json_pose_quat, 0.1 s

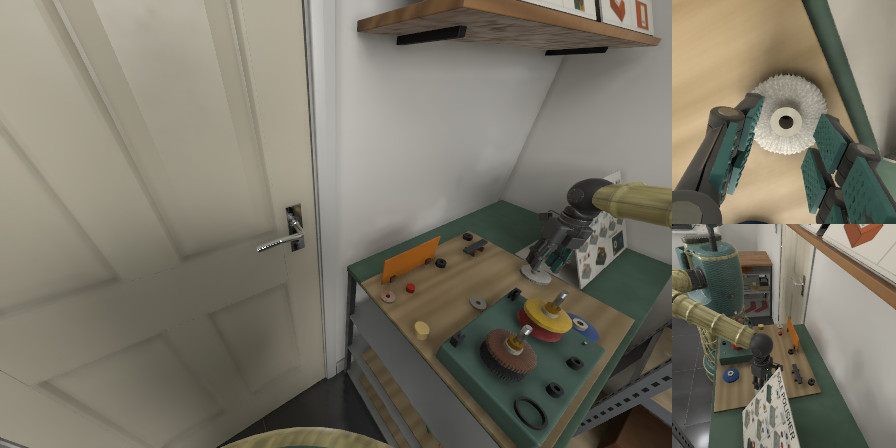R 904 -222 74, 0 1 -100, 34 -94 -1, 43. Camera 126 47 561, 70 45 -56, 54 -84 0
{"arm": {"position": [0.904, -0.222, 0.074], "rotation": [0.004, -0.985, -0.173, 0.001], "gripper": 0.043}}

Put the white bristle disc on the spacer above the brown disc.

{"arm": {"position": [0.907, -0.222, 0.071], "rotation": [0.002, -0.985, -0.173, -0.004]}}
